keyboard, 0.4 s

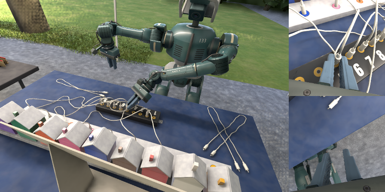R -159 424 818, 11 98 15, -80 0 60, 24. L -45 533 591, -64 63 -43, -55 1 83, 11. Base. Camera 597, 4 62 79, 100 -7 0

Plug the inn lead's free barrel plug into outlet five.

L> d1 f10 l1 x11
